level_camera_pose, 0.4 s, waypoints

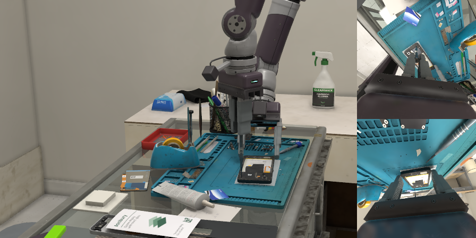R 178 459 1356, -12 80 -59, 98 0 -19, 74. L 121 356 1223, 1 100 0, -52 0 85, 14. Base. Camera 486, -1 26 96, 100 3 0
R544615589488580441598500481074 L530589556501600500448500585014 B500500500

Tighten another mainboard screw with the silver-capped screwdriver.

R544615589488580441598500481068 L530588556500600500439500580000
